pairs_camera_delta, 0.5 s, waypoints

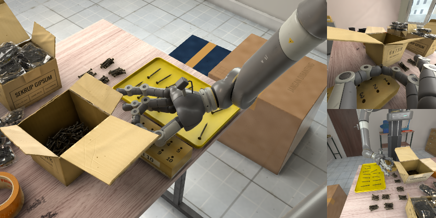R -71 41 897, -94 33 -3, -27 -71 65, 0, tips 0 -13 158, 30 95 176, 0 8 161, -30 94 176. Camera 1487, 4 -70 -72

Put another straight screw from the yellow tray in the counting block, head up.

position x=+0 y=+0 z=+0 grip=+6 thumb thumb_x=+0 thumb_y=-3 thumb_z=+0 index index_x=+0 index_y=+29 index_z=-18 middle middle_x=+0 middle_y=+5 middle_z=-1 ring ring_x=+0 ring_y=+28 ring_z=-17
